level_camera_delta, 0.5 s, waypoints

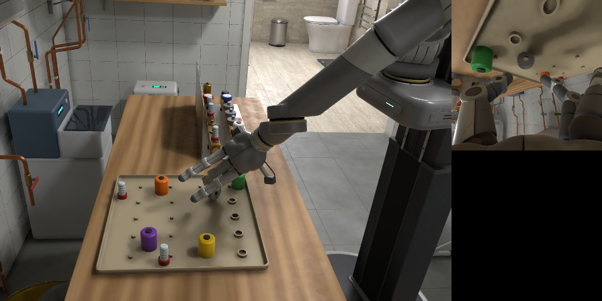R 17 596 966, -53 78 33, -64 -11 -76, 56, tips 0 -41 176, 30 125 157, 0 38 178, -30 123 158. Base. Camera 677, 3 47 88, 100 -6 0

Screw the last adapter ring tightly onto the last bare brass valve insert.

R500505498518505516499t500500500i500500500m500500500r500502499 B500500500
